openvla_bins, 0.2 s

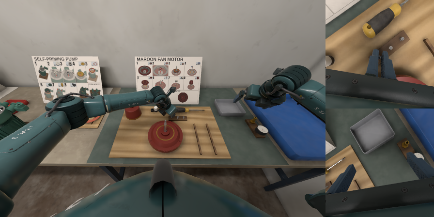R 400 -25 526, 17 28 94, 94 25 -25, 110. L 54 31 656, 36 41 84, 64 54 -54, 8. Base. Head 0 45. Camera 1338, 0 -71 -70

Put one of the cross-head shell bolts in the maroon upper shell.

128 128 128 128 128 128 255 127 117 116 128 128 128 0 128 128 128 128 128
